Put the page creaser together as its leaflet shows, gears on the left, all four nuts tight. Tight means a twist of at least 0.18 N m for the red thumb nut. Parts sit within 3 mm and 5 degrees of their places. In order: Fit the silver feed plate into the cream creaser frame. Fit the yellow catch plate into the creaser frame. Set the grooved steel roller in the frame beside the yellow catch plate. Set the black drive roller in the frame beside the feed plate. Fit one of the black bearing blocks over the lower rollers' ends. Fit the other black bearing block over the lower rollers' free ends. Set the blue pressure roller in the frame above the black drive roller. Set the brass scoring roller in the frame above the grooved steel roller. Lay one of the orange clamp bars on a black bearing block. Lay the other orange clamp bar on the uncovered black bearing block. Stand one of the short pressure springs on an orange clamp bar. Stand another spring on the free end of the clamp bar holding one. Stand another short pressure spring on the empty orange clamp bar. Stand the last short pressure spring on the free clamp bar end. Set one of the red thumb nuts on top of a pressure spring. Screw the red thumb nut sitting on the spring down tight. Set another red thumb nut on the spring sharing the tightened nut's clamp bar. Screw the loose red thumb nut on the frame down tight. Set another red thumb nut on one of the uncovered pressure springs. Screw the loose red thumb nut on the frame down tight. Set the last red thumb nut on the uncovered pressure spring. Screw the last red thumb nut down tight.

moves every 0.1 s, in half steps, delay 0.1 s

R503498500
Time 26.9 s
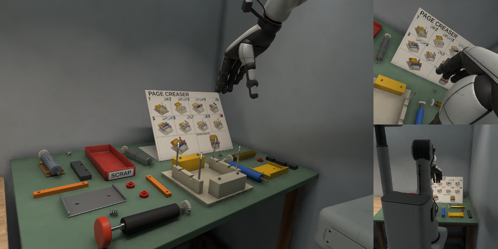C512 R541510436500600500457500591136t521485675i530648677m506649678r482650673l460647646e622420330

hold
Ri501500500m501500500r500485502l500497502
R500500500i503500500m502500500r501441491l502469509
Ri503500500m503500500r502416458l509424494
Rr503430425l510414454
Rr502470440l506446436
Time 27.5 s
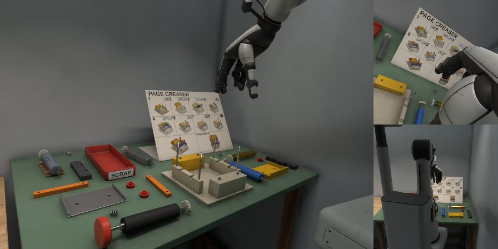C512 R540510436500600500458500591136t521485675i533648677m508649678r484572646l466587649e622420330

Rr501494471l501487452
Ri501500500r501500495l499502479
Rr501500497l501500495
R503494500r500501494l501500495
R503478500e501482498
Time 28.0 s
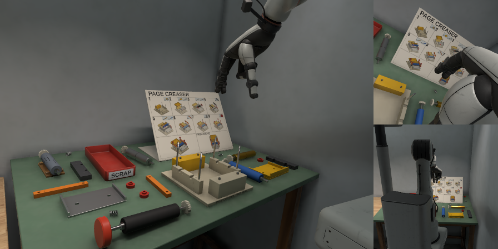C512 R540510436500600500458500591136t521484675i534648677m509649678r486557599l469554588e622420330

R503462500r500500497l501501498e500464500
R501454498r500500499e500456500
R501458498r500500499e500458500
R502466501e499460502
R502482501e499476502
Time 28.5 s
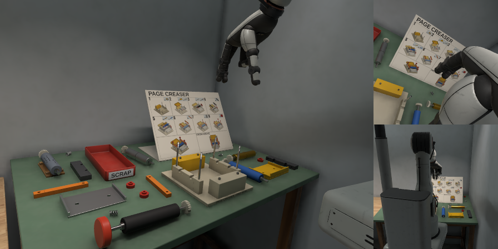C512 R541499436500600500458500591136t521484675i534648677m509649678r486557594l470555585e622412330

hold
hold
hold
hold
hold
B498506500
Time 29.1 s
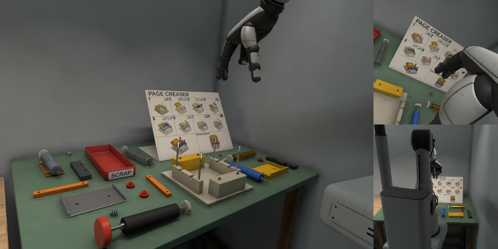C512 R541498436500600500458500591136t521484675i534648677m509649678r486557594l470555585e622409330

B493519500
B487533500
B482544501
B480549501
B481549500
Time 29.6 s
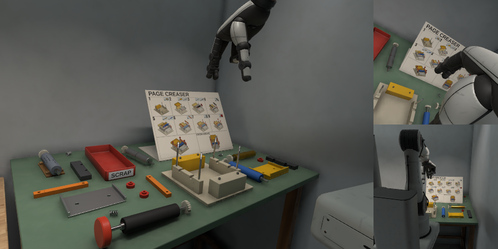C512 R529498424500600500457500590136t521484675i534648677m509649678r486557594l470555585e613409320

B484543500
B487534500
B491521500
hold
hold
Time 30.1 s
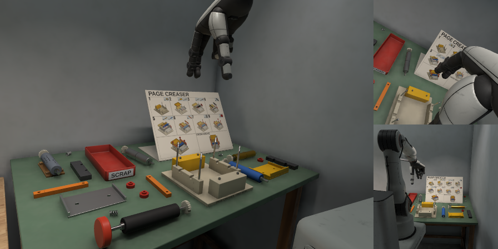C512 R515498409501600501457500590136t521484675i534648677m509649678r486557594l470555585e597409303

hold
hold
hold
hold
hold
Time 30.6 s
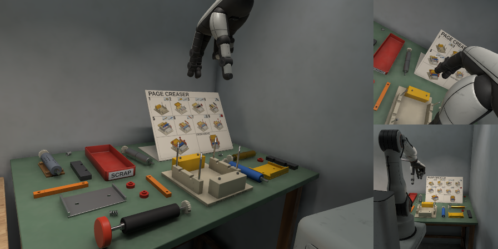C512 R516498410500600500457500590136t521484675i534648677m509649678r486557594l470555585e597409303

R490512497500508500500
R476528492500516500500
R461546488501524498500
R451556485501530498500
R442564483501534498500
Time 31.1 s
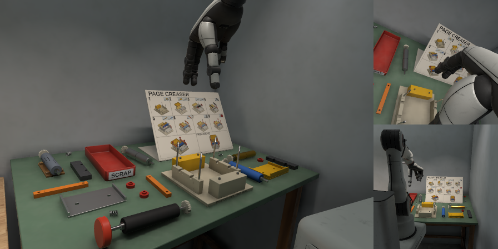C512 R509506408501600500471500596136t521484675i534648677m509649678r486557594l470555585e594408307

R439566483501534498500
R436570481501536498500
R436570481501536498500
R436572481500534500500
R438572479500534500500
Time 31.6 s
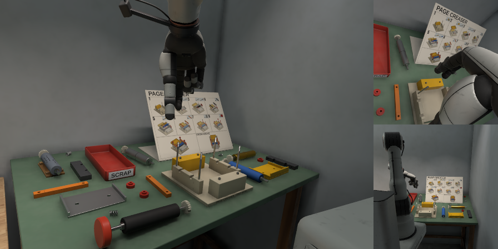C512 R491525403503600500505499600136t521484675i534648677m509649678r486557594l470555585e574411321

R438572479500534500500
R435572480500534500500
R436572481500534500500
R436570481500534500500
R436572481500536500500
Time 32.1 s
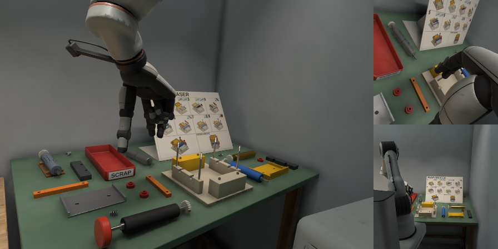C512 R473546398504600500539499592136t521484675i534648677m509649678r486557594l470555585e546424330

R439570480500534500500
R439570480500534500500
R439566480499534502500
R444564481497532500500
R448558485497530500500
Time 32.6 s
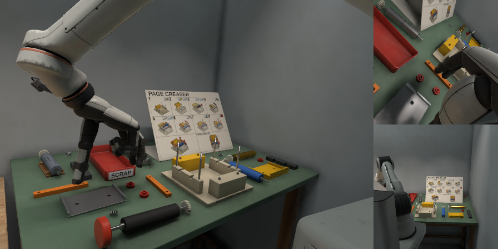C512 R455565393505600498568498573136t521484675i534648677m509649678r486557594l470555585e522450334

R460546489499522502500
R473530492499516504500
R486514495499508504500
hold
hold
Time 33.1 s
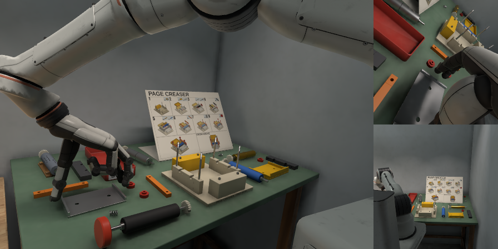C512 R447575390505600497579498561136t521484675i534648677m509649678r486557594l470555585e512472336

hold
hold
R503496500500500500500
R503498500
R503504500
R503508500
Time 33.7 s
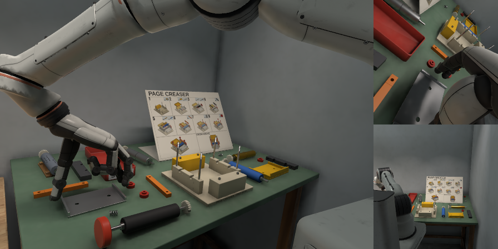C512 R447575390504600497579499561136t521484675i534648677m509649678r486557594l470555585e512471336

R502510501
R502510501
R503510500
R503508500500500500500
R503508500
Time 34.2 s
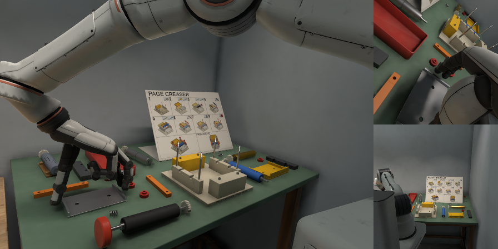C512 R447578391505600497579498561136t521484675i534648677m509649678r486557594l470555585e511474337

R503508500
R503508500
R503506500
hold
hold
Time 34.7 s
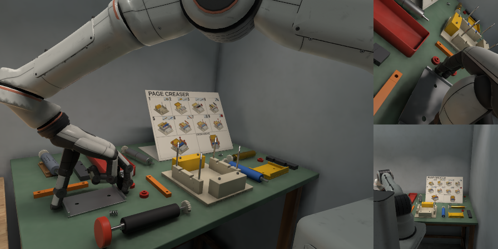C512 R447581391505600497579498561136t521484675i534649677m509649678r486557594l470555585e511476337

R501498498
Ri499500500
hold
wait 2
R504496498i500499500
hold
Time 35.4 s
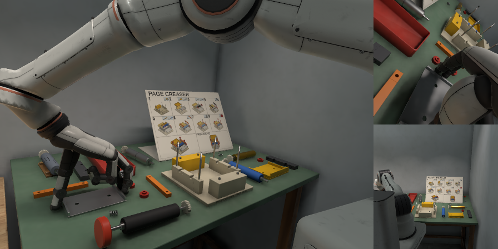C512 R447581391505600497579498561136t521484675i533649677m509649678r486557594l470555585e511476337

R504496498
Ri500499500
Ri500498501
Ri500498501
R503500500
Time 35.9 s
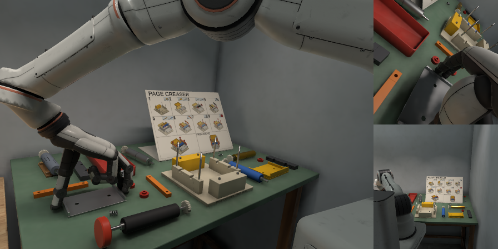C512 R447581391505600497579498561136t521484675i533648677m509649678r486557594l470555585e511475337

R503504500i501499500
R503506500
R501504498
R501504498i500497501
Rt500503501i500494502m500497500
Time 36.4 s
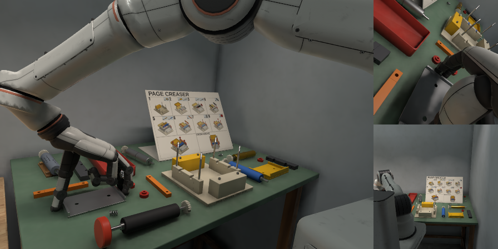C512 R447582391505600497579498561136t521484675i534648677m509650678r486557594l470555585e511476337

Rt500508501i500495501m500491500
R504504498t500509502i500497501m500487501
Rt501506502i499495502m500497501r500500499l500500499
R502504497t501521505i499487503m500492502r500500496l500500497
Rt501538506i499478504m500484502l501500496
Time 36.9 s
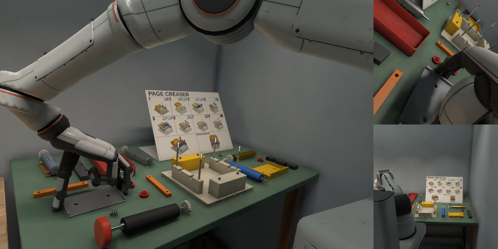C512 R447582391505600497579498561136t521486676i534646678m508645678r486557594l470556584e511476337

Rt501543505i499476504m500481501r500500496l501501496
R504506498t502544505i499473503m500478500r500500496l501501496
Rr500500496l501501496
Rr500501496l500501497
Rr500501496l500501497
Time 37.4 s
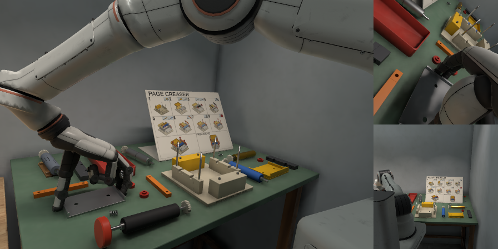C512 R447582391505600497579498561135t521487676i534644677m509644677r486557587l470557578e511476337

R503498500
R501494498i498475504r500501496l500501497
R502486497
R505468496
R509452495r499502498l500501498
